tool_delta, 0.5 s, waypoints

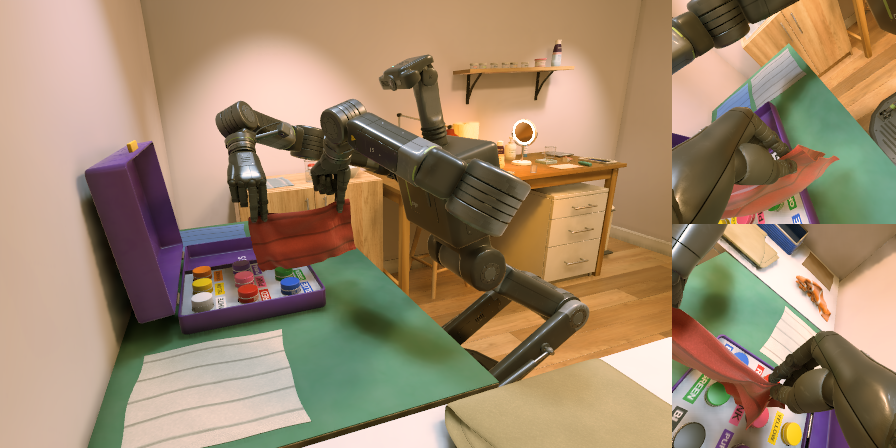R -179 241 829, 0 100 0, 32 0 -95, 0, tips 17 39 125, 26 51 126, 4 49 125, -10 43 56, -22 42 51. L -6 242 887, -1 100 1, 31 1 -95, 0, tips 16 -40 126, 18 -54 127, 7 -45 62, -10 -43 56, -22 -42 51. Base. Camera 440, -1 31 95, 100 4 0

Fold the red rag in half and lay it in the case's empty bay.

R499498501t501526489i494487494m501489494r500500500l501499501 L499499500500500500501t500485496i500514495m500500501r500500500l501501501 B571400501
